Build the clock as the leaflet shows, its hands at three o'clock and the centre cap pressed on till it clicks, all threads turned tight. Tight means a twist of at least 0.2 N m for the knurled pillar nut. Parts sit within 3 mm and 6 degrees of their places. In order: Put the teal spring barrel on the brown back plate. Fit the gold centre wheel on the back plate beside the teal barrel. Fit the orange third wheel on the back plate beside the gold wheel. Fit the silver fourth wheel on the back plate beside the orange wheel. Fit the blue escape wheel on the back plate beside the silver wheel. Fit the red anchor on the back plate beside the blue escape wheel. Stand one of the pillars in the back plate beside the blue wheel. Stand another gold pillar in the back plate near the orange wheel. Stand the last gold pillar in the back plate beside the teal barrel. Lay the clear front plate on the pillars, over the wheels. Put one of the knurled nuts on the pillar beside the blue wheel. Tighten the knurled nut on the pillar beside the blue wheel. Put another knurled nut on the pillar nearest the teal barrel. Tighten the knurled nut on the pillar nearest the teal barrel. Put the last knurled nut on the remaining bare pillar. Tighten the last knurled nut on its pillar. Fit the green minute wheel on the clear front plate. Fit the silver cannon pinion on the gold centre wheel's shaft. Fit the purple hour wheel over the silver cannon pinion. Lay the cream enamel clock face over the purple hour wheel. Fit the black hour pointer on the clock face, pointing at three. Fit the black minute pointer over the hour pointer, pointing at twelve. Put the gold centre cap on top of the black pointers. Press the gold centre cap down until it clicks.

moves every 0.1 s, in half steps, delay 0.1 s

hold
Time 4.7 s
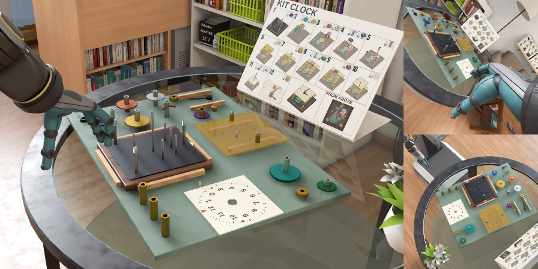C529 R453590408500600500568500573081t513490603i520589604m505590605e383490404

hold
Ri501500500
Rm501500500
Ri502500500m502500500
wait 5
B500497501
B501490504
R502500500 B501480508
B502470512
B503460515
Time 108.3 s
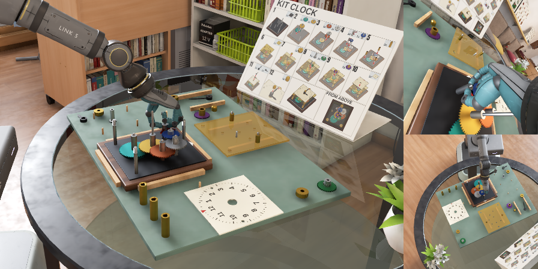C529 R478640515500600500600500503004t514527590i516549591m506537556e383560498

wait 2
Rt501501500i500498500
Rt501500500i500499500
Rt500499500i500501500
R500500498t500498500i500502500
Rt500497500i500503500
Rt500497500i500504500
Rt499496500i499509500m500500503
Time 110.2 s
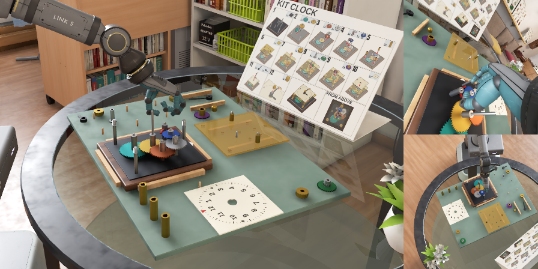C529 R478630515500600500600500503014t514521591i514558591m506537562e379558498

hold
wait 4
R502484498
R502470498
R500470500
hold
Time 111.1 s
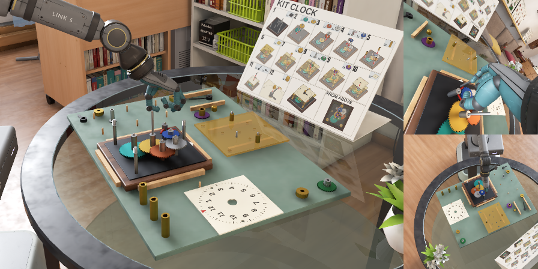C529 R478627515500600499600500503014t514521591i514558591m506537563e378558498

hold
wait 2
Rt500500501i500501502
Rt501495507i500507509m499500510
Rt500484513i501519513m498511528
Rt502474512i504526511m499537540
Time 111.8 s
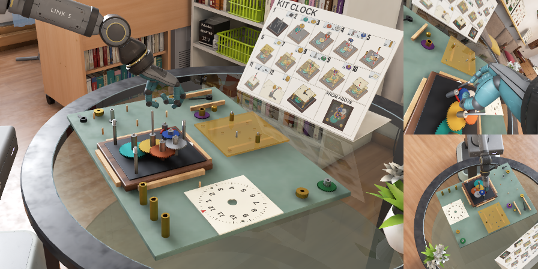C529 R478626516500600500600500503024t514515597i514566600m505537574e378558498

Rt500474506i504520505m500549532
Rt498483500i505510500m502541515
Ri503504499m502524502
hold
Ri501503499
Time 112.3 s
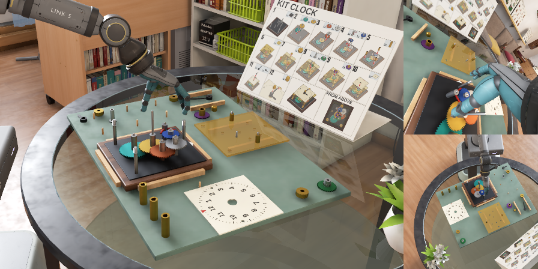C529 R478626516500600500600500503081t513490603i519587605m506587606e378558498

hold
R501492494500502500500t500509502i500495501m500495500
R499474480500506500500t500515502i500489501m500490500
R495456460500514500500t500516501i500488500m500488500
R491440437500522500500t500512500i500489500m500488500
R488444413500532500500t500509500i500489500m500488500
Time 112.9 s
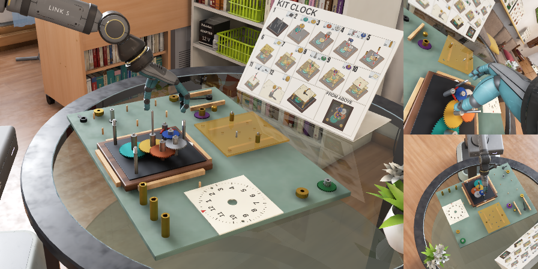C529 R478623513500600500600500500065t513502605i520578606m506581605e377557498

R486468393500538500500t500511500i500488500m500488500
R484498381500542500500t500507500i500489500m500488500
R483526375500544500500i500495500m500493500
R483540375500546500500t500503500i500495500m500495500
R481548375500546500500t500503500m500496500
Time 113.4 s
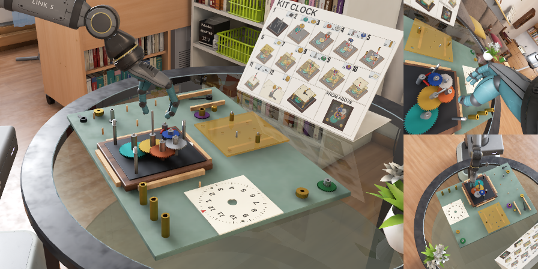C529 R475617492500600500596500474036t513514605i520563606m506563605e372556497

R482548377500544500500t500504500
R482546379500544500500t500504499i500497499
R484544393500538500500t500501500i500499500
R489544421498528500500t500501500e519510481
R494538450498518500500
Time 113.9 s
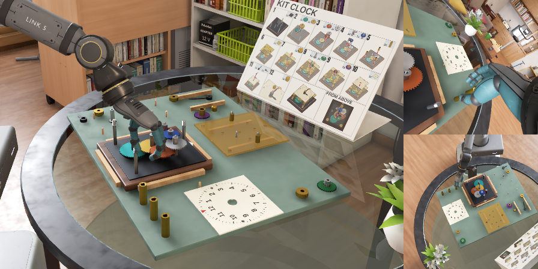C529 R471627466500600501583501445028t513519604i520559605m506560605e375557493

hold
R499510492
hold
hold
hold
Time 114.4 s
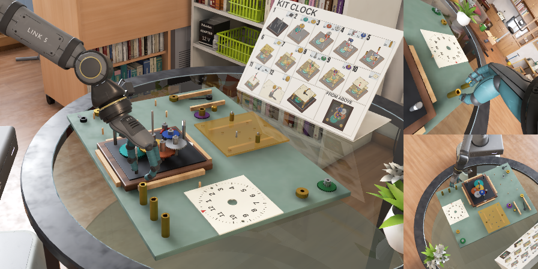C529 R470632460500600500579500438028t513519605i520559605m506559605e377558492

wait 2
R500514500
R500530502
R500542502
R500542502
R500536500
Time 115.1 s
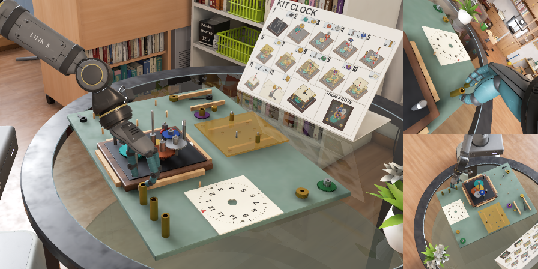C529 R470637460500600500579500438028t513519605i520559605m506559605e378558491

R500530500
R500520500
hold
hold
hold
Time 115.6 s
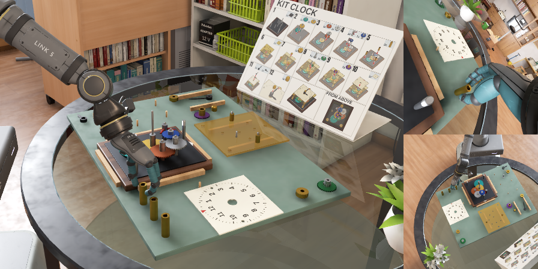C529 R470642460500600500579500438028t513519605i520559605m506559605e380559491

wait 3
Rt500505500i500495500m500495500
hold
Rt500505500i500494500m500495500
Rt500505500i500494500m500495500
Rt500504500i500494500m500495500
Rt500505500i500494500m500495500
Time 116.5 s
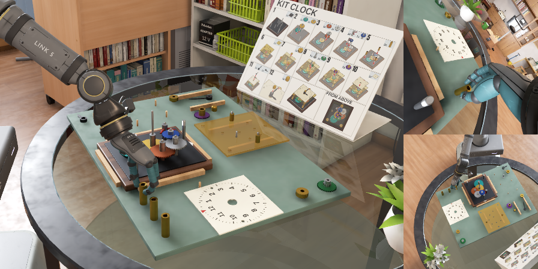C529 R470642460500600500579500438016t513524605i520553606m506554605e380559491

Rt500505500i500494500m500494500
Rt500500499i500499500m500494500
Rt500504499i500497499m500498499
Rt501509497i499496498m499498498
Rt501511497i499495498
